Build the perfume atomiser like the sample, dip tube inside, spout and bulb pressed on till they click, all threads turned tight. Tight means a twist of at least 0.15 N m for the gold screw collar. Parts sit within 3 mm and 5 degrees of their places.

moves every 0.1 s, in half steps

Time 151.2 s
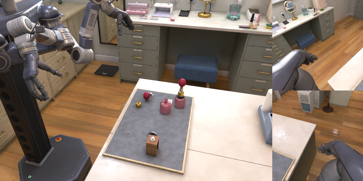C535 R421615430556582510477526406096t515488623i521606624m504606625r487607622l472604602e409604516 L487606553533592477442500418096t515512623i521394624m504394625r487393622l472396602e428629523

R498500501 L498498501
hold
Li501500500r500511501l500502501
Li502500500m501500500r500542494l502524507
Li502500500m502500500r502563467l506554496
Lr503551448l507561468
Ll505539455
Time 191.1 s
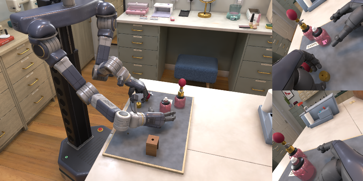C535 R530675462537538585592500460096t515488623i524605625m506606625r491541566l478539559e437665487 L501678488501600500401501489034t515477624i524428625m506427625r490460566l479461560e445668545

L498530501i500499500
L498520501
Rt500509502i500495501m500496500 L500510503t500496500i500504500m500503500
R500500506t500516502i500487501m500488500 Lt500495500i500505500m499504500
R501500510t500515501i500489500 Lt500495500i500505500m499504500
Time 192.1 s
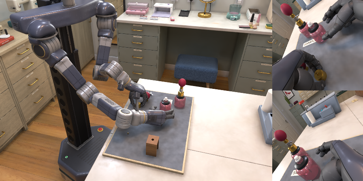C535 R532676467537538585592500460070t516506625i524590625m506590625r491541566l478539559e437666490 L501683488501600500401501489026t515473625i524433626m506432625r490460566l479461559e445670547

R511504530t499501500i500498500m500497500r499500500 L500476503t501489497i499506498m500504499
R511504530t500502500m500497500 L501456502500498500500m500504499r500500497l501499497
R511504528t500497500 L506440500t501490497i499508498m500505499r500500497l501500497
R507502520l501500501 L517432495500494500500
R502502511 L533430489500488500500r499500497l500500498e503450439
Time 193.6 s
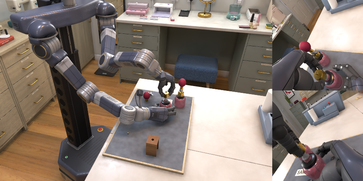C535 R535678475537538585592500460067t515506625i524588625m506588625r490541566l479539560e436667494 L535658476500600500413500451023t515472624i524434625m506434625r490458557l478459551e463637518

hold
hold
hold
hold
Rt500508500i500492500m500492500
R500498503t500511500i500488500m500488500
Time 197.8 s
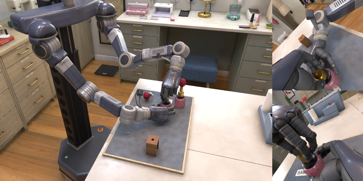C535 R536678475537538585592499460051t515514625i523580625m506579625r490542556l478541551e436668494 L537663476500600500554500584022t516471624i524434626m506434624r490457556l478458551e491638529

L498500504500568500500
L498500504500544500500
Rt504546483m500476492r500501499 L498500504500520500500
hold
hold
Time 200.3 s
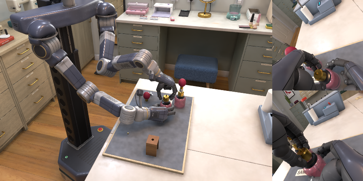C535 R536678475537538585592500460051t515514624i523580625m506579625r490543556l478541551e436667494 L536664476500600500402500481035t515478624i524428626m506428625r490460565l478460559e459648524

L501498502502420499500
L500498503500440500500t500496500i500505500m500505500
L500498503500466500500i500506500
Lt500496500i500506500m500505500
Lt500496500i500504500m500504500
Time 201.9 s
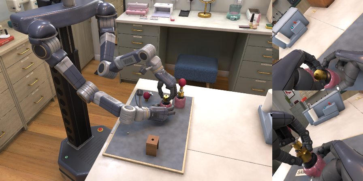C535 R535678475537538585592500460051t515514624i523580625m506579625r490543556l478541551e436668494 L536664476501600500417500556022t516472624i524435625m506435625r490460559l479460553e460654528

L501500504498606501500t499490497i499507498m500505498r500499498l500499498
L501500504498606501500t499491498i499506499e565476496
L501500504501606502500t499491498i499506498r500499499l500499499
L500500503501606502500t499487497i499508498m500507498r500499499
L500500503500608503500t500486496i499509497
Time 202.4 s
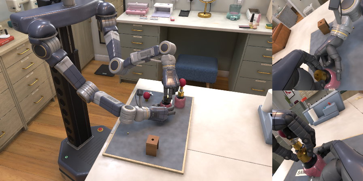C535 R536678475537538585592500460051t515514624i523580625m506579625r490543556l478541551e436667494 L536664476501600500503500600023t515473624i524435625m506435625r490458557l478458551e478648528

L501500504500604503500t500485496r499499499e588438503
L502498506500586503500m500507497
L500498506501564502500
L500498506500534500500r500499500
Lt500489497i499507498m500506498
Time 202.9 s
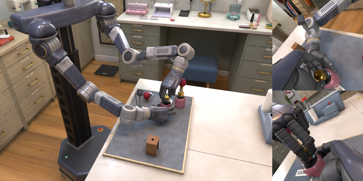C535 R536678475537538585592500460051t515514624i523580625m506579625r490543556l478541551e436667494 L537664476500600499566500575022t515472624i524435625m506435625r490457556l478458551e494635529

L498498504t500496499i500502499m500502499r500500499
L498500504501494502500t500501500i500499500m500499500r500501500
L498500504501474502500t500502500i500498500m500498500
L498498504501450502500t500504500i500497500m500497500
L497500503500424500500t500505500i500496500m500497500
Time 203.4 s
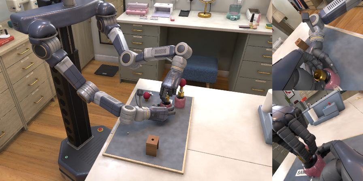C535 R536678475537538585592500460051t515514624i523580625m506579625r490543556l478541551e436667494 L537664477499600500550501587028t515475624i525432625m507431626r490458556l478458551e490640529

L496500501502406499500i499495500m500496500r500500503l501502502e422552494
L496498501502398499500t500502500i499496500r500501504l500501503
L496498501500396500500i499498500m500499500r500502507l501502506
L496498501500396500500e425532502
L497498500500396500500i500501500r500500504l500500503
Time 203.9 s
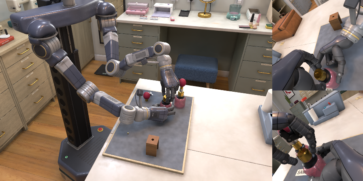C535 R536678475537538585592500460051t515514624i523580625m506579625r490543556l478541551e436667494 L536664477500600500458500591036t515478624i524427625m507428626r490460563l479461557e468652528

L497498500500396500500r500500502l500500502
L497498500502396499500r500500502
L499500498502394499500r500500502
L497500497502394499500l501500501
L497498497502396499500
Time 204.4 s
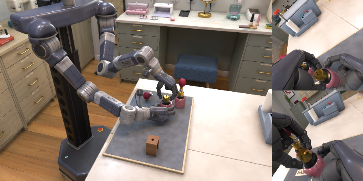C535 R536678475537538585592500460051t515514624i523580625m506579625r490543556l478541551e436667494 L536664477500600500401500513035t515478624i524428625m507428626r490460566l478461559e458651526

L499498498500398500500
L500496500499414498500e525438465
L500496503502438499500t500496500i500504500m500505500
L500498503500466500500i500505500m500506500
L500498503500486500500t500496500i500505500m500506500
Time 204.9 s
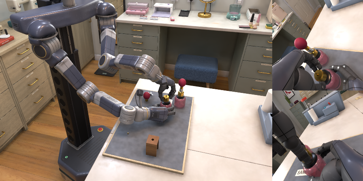C535 R536678475537538585592500460051t515514624i523580625m506579625r490543556l478541551e436667494 L536664476501600500415501447029t515476624i524431625m507432626r490460566l479461559e463638519

Lt500496500i500505500
Li500503500
Lt501500500i500501500
Lt501490497i499505498m499507497r500500499l500500499
L498500501498504501500t502480494i498511497m499511496r500500497l500500497
L497500503498524501500t502474491i498514495m499514494
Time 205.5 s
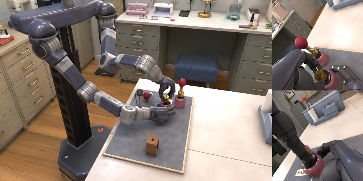C535 R536678475537538585592500460051t515514624i523580625m506579625r490543556l478541551e436667494 L536664476500600500416501446022t515472624i524435625m506436625r490460565l479461558e464637519

L497498503500548500500r500500497
L497500503500572500500t502474491i498514496m500513495r500500497l501499498
L498500504500590500500l501499498
L498500504500598500500t501476492i498513496m500512495r500500497l501499498e483544529
L498500504500598500500t500480494i498511497m500511496r500500497l500500498
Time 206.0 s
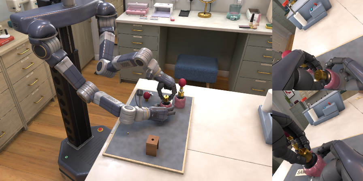C535 R535678475537538585592500460051t515514624i523580625m506579625r490543556l478541551e436667494 L536664476500600500401500514021t516471624i524435625m506436625r490460561l479460555e457650525

L498500504500598500500t500485496i499509498m500508497l500500498
L498500504500600500500t499489497i499507498m500506498r500499497l500500498
L501500504500600500500t499493498i499505498m500505498l500499498
L501502504501598502500t498495499i499504499m500504499
L500500503501598502500t498496499r499498499e567474494
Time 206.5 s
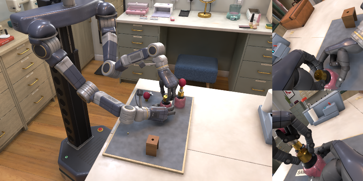C535 R536678475537538585592500460051t515514624i523580625m506579625r490543556l478541551e436667494 L536664476501600500445501584022t516472624i524435625m506436626r490459557l479459552e467652528

L500500503500600503500t499491498i499506499m500506498
L501502504500600503500t500487497i499508498m500507497
L501500504501600502500t500488497i499507498
L501500504501600502500t499489497m500506498e585436503
L501500504500596503500t499490497i499506498
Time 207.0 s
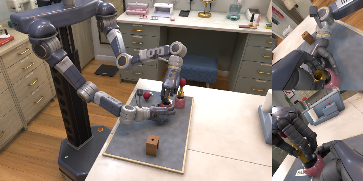C535 R536678475537538585592500460051t515514624i523580625m506579625r490543556l478541551e436667494 L537664476501600500545500589022t515472624i524435625m506436625r490457556l478459551e488640528

L500500506501580502500m500505498
L500500506501560502500
L500500506501532502500t499487496i499508498m500507497
Lt499488497i499507498m500506498
Lt500496499i499502499m500502499
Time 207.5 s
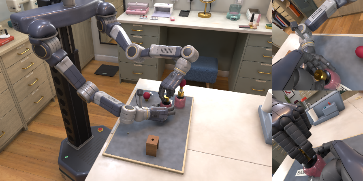C535 R536678475537538585592500460051t515514624i523580625m506579625r490543556l478541551e436667494 L537664476500600500580501560022t515472624i524435625m506436625r490457556l478459551e499629530

L500498506502496499500t500501500i500499500m500499500
L500498506502476499500t500503500i500498500m500498500
L498500504500454500500t500504500i500497500m500498500
L497500503500430500500t500505500i500497500m500497500
L497500503500412500500i499496500m500495500r500501502l500501502e427560490
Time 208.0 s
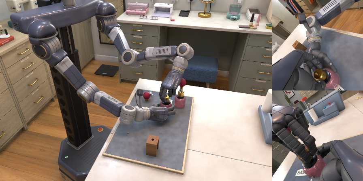C535 R536678475537538585592500460051t515514624i523580625m506579625r490543556l478541551e436667494 L537664477500600500555500583030t515476624i524431625m507431626r490457556l478459551e491638529

Rt505547483i499474494m499475491 L495498504500404500500m500495499r500502507l500502505
L494498502500402500500i499499500m500498500l500501504
L496498501500402500500r500501503
Rt505546484 L497498500500404500500t500500501m500501500r500500502l501500502e428530500
L497498500500404500500r500500502
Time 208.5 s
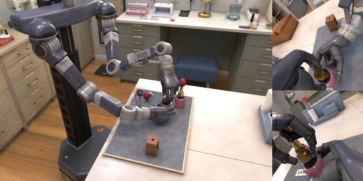C535 R536678475537538585592500460051t515514624i524580625m506579625r490543556l478541551e436667494 L536664477500600499466500594035t515478624i523428625m507428626r490460563l478460556e469651528

L497498500500404500500
L497498500502404499500r500500502l500500502
Rt505545485i498475495m499476492 L497498500502402499500
L497498500500402500500
L497498497500404500500l501500501
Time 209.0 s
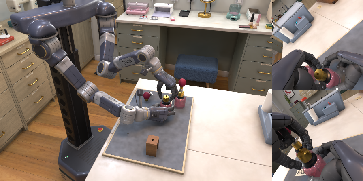C535 R536678475537538585592500460051t515514624i524580625m506579625r490543556l478541551e436667494 L536664477500600499404500529035t515478625i523428625m507428625r490460566l478460559e458652527

L499498498500402500500
L499498498502406499500e516440464
L500498500502422499500
L500498503500440500500t500495500i500504500m500504500
L500498506500466500500t500494500i500505500m500505500
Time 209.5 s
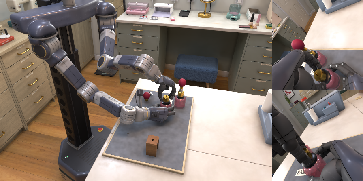C535 R536678475537538585592500460051t515514624i524580625m506579625r490543556l478541551e436667494 L536664476501600500412501452033t515477625i523429625m507429625r490460566l479461559e462639519

Lt500494500i500505500m500505500
L498498501t500498500i500501500m500501500
Lt501491498i500503499m500503499r500500499l500500499
Lt502482494i499508498m499507497r500500497l500500497
L500500503499502498500t502476491i499511496m499511495
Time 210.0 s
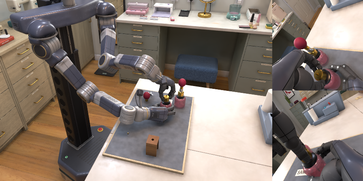C535 R536678475537538585592500460051t516514624i524580626m506579625r490543556l478541551e436667494 L536664476501600501414501448023t515471624i524433625m506433625r490460565l479460558e463638519

L500500503499522498500i499511497r500500497
L498498504500548500500t502476492i498513496m500512496r500500497l501499498
L498498504501576502500l501499498
L498500504500596500500t502476491i498514496r500500497l501499498
L498500504500602500500t502475490l500500498e487542527
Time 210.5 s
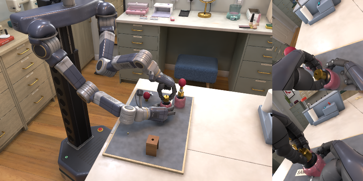C535 R535678475537538585592500460051t516514624i524580626m506579625r490543556l478541551e436667494 L536664476500600500400500500021t515470624i524434625m506435625r490460560l479459554e457649524

L500500506500604500500t502477492i498512497m500511496r500499497l500500498
L501500504500604500500t502478493m500510496l500500498
L500500503500604500500t501480493i498511497r500499498l500499498
L500500503500604500500t501482494i499510497m500508497r500499498
L500500503500604500500t501484495i499509497m500507497e566478493
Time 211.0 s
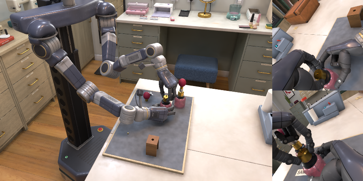C535 R536678475537538585592500460051t516514624i524580626m506579625r490543556l478541551e436667494 L536664477501600500445501584021t515470624i524434625m506434625r490459557l478459551e465653528

L500500503501604502500t500485496i499509498r500499499
L500500503501606502500r500499499
L500500503501606502500t501483495
L500498503501602502500m500507498
L500498503501584502500t501484495i499508498m500506498e572440503
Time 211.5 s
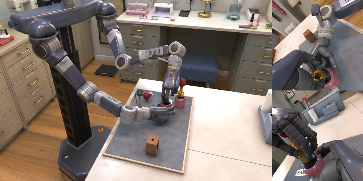C535 R536678475537538585592500460051t516514624i524580626m506579625r490543556l478541551e436667494 L537664476501600500540500592021t515471624i524434625m506434625r490457556l478459551e486642528

L498500504501562502500t500486496
L495498504500534500500t500487496i499507498m500506498
L498498504500512500500
Lt500488496m500505498
hold
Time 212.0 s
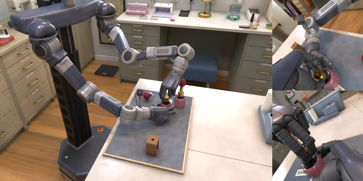C535 R536678475537538585592500460051t516514624i524580626m506579625r490543556l478541551e436668494 L537664477500600500565500576022t515471624i524434625m506434625r490457556l478459551e493635528

L497498503500502500500t501486496i498508498m500506498
Rt503545485i497475494m500477492 L497498503500512500500t501482494i498509497m500508497
L498498501500522500500t502480494i498511497m500509497
L498498501500528500500t502479494
L497498503500526500500t502478493m500510497
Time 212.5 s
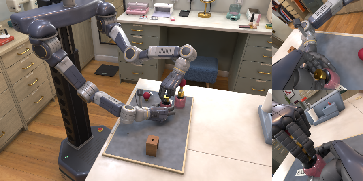C535 R536678475537538585592500460051t515514624i524580625m507579625r490543556l478541551e436668494 L537664477500600500576500565021t515470624i524434625m506434625r490457556l478459551e497631529

L497498503500516500500t501479493i498512496
Lt501485495i499509497m500507497
Lt500495499i500503499m500502499
L497498503502494499500t500501500i500499500m500499500
L497498503502476499500t500502500i500498500m500498500
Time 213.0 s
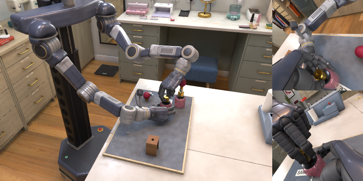C535 R536678475537538585592500460051t515514624i524580625m507579625r490543556l478541551e436668494 L537664477500600500579500561023t515471624i524433625m506433625r490457556l478459551e498630529

L497500503500454500500t500503500i499497500m500497500
L497500503499430498500t501504500i500496500m500496500
L497498503500412500500t500505500i500495500m500496500r500500503l500501501e428558491
L496498501500406500500t500504500i500497500m500498500r500501504l501502505
L496498501500404500500t500503500i500499500r500502507l500501504
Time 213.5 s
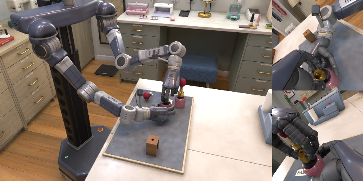C535 R536678475537538585592500460051t515514624i524580625m507579625r490543556l478541551e436667494 L536664477500600500522500598034t515477624i524427625m506428625r490458558l478460553e482644528

L497498503500404500500i500501500r500501504l500501503e424542498
L497498503500404500500r499500504l500500502
L497498500502404499500r500500502
L497498500502406499500r500500502l500500502
L497498500500406500500r500500502e449502497
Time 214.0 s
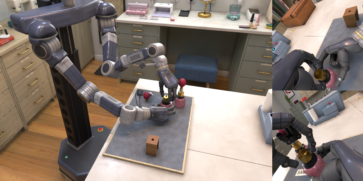C535 R536678475537538585592500460051t515514624i524580625m507579625r490543556l478541551e436668494 L536664477500600500436500576035t515478624i524428625m506428625r490459564l478460557e463653528

L497498500500404500500r500500502l500500502
L496498498502404499500r500501501
L497498497502404499500r500501501l501500501
L499498498500404500500
L499498498500406500500
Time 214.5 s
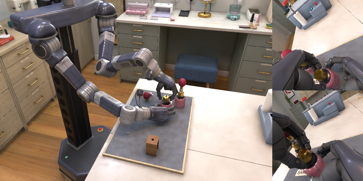C535 R536678475537538585592500460051t515514624i524580625m507579625r490543556l478541551e436667494 L536664476500600500400500495035t515478624i524428625m506428625r490460566l479460559e457648524

L500498500500422497500
L501498502500442497500t500496500i500504500m500504500
L500498503500468500500t500495500i500505500m500505500
Lt500495500i500505500m500505500
Rt505545485m499476492 L498498504498498501500t500496500i500505500m500505500
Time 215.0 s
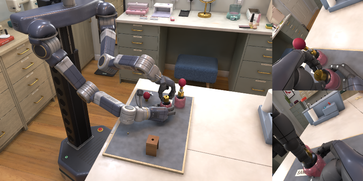C535 R536678475537538585592500460051t515514624i524580625m507579625r490543556l478541551e436667494 L536664476501600500412501452027t515474624i524433625m506432625r490460566l479460559e462639519

Lt500497499i500502499m500502499
L498500501t501486496i499506498m500506497r500500498l500500499
L498500501500504500500t502476492i498510497m499510496r500500497l500500497
L498498501500522500500t503473490i498512496m499512495
L498498501500548500500i498513497r500500497e478530514
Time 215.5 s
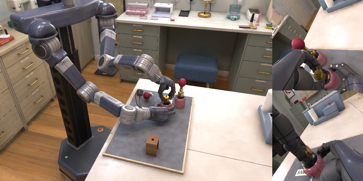C535 R536678475537538585592500460051t516514624i524580625m507579625r490543556l478541551e436667494 L536664476500600500409500458021t516471624i524434625m506434625r490460564l479460557e461641520

L498498504500574500500t502475491i498513496m500513495r500500497l501499498
L498500504500592500500l501499498
L500500506500600500500r500500497l501499498
L500500506500600500500t501476491l500500498
L501500504500600500500t501477492i499512497m500511496r500499497l500500498e521514511
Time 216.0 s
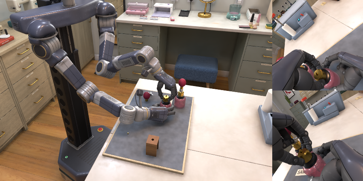C535 R535678475537538585592500460051t516514624i523580625m506579625r490543556l478541551e436667494 L536664476500600500408500540021t516471624i523435625m506434624r490460560l479459554e457652527

L500500503500602500500t501478492l500500498
L500498503500602500500t501479493i499511497r500499498
L501500504500602500500t501480494i498510497m500510497r500499498l500499499
L500500503500602500500t500482494i498509497m500509497l500499499e574470493
L500500503501602502500t500483495r499499499
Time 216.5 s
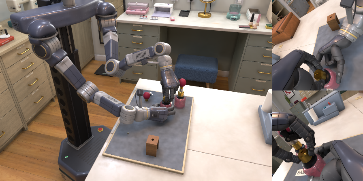C535 R536678475537538585592500460051t516514624i523580625m506579625r490543556l478541551e436667494 L536664477501600500481500598021t515471624i524435625m506434625r490459557l478459551e472650527

L500500503501602502500t500484495i499508498m500508497r499499499
L500500503501598502500r499498499
L500498503501582502500t500483495
L498498504501562502500t500482494i498509497
L498500504501534502500
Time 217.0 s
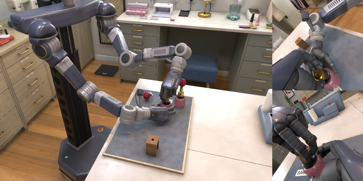C535 R536678475537538585592500460051t516514624i523580625m506579625r490543556l478541551e436667494 L537664476500600500558500581022t515471624i524435625m506434625r489457556l478458551e491637528

Lt500486496i499507498m500507497
L497498503500500500500t500495499i500502500m500502499
L497498503500494500500t500501500i500499500m500499500e493498495
L497498503500476500500t500502500i500498500m500498500
L498500501500452500500t500503500i500497500m500497500
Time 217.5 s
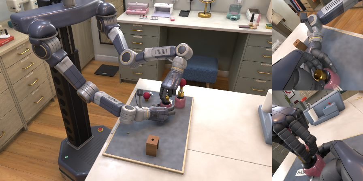C535 R536678475537538585592500460051t516514624i524580625m506579625r490543556l478541551e436668494 L537664477500600500555500583025t515473624i524433625m506432625r489457556l478458551e490638528

L497500503500428500500t501504500i500496500m500496500
L497498503500408500500t500504500i500496500r500502504l500502504
L496498501500402500500t500503500r500501503l500501503e418544498
L496498501502400499500t500502500i499499500r500502507l501502506
L496500501502400499500r500500504l501500503
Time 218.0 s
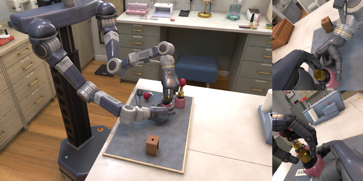C535 R536678475537538585592500460051t516514624i524580625m506579625r490543556l478541551e436667494 L536664477500600500474500597034t515477624i524428625m506428625r490459560l478460555e470650527

L497500500500400500500r500500504l500500503e433520503
L497498500500400500500r500500502l500500502
L497498500502400499500r500500502
L497498497502400499500
L497498497502400499500r500500501l501500501
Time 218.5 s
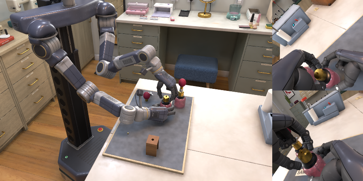C535 R536678475537538585592500460051t516514624i523580625m506579625r490543556l478541551e436667494 L536665477500600499406500534035t515478624i523428625m506428625r490459564l478460558e457652527

L499498498502400499500r500501501
L499498498500404500500
L500498500500420500500r500501501
L500498503502440499500t500497500i500504500m500504500
L500498503499466498500t500496500m500505500
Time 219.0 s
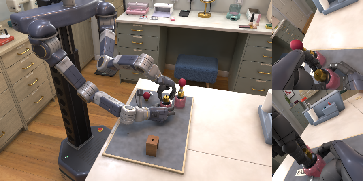C535 R536678475537538585592500460051t516514624i524580625m506579625r490543556l478541551e436667494 L536665476501600501410501456033t515477624i523429625m506429625r490460566l479460559e461640520

Rt503545485 L498498501499486498500i500505500
Lt500497500i500504500m500505500
Lt500497500
Lt500497500i501500500
Lt501492498i500505499m500504498r500500499
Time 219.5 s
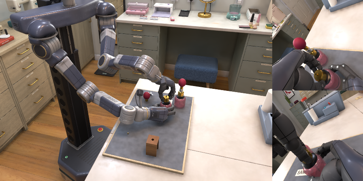C535 R536678475537538585592500460051t515514624i523580625m506579625r490543556l478541551e436667494 L536664476501600500413501451025t515474624i524434626m506435626r490460566l479460559e462639519

Lt502482494i499510497m500508496r500500497l500500497
Lt502478492i498512496m500511495
L497498503500512500500t501483495i498509497m500508497r500500497e490504501
L498498504500534500500t502482495i498510497m500510497r500500497l501499498
L498498504498560501500i498511497l501499498
L498498504498582501500t501480494r500500497l501499498
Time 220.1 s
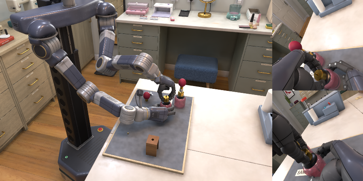C535 R536678475537538585592500460051t515514624i524580625m506579625r490543556l478541551e436667494 L536665476501600500403500474021t516471624i524435625m506436625r490460561l479460555e458644521

L498500504500592500500m500510496r500499497l500500498
L498500504502596499500t500479493i498512497l500500498
L500500503502598499500r500499497l500500498e509520513
L500500503500598500500t500481494i498511497l500499498
L498500504500596500500t500483495m500509497r500499498
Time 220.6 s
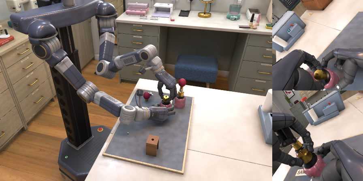C535 R536678475537538585592500460051t515514624i524580625m506579625r490543556l478541551e436668494 L536665476500600500421501561021t516471624i524435626m506436625r490459557l478459552e458652527

L498500504500596500500t499485496i499509497m500508497r500499499l500499499
L500500503501598502500t499487496i499508497m500507497r500498499
L500500503501598502500t499488497i499507498m500506498e574466493
L500500503501598502500
L500500503501598502500t500486496i498508498m500507497
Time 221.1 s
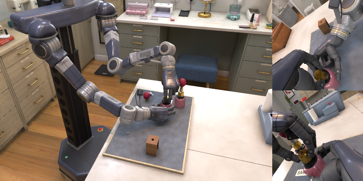C535 R536678475537538585592500460051t515514624i524580625m506579625r490543556l478541551e436667494 L536665476501600500501500600022t516472624i524435625m506436625r490457556l478458551e476647527

L500500506501598502500t500485496
L500498506501598502500t500486496
L501498504501588502500t500485496
L501500504501570502500
L498498504500544500500
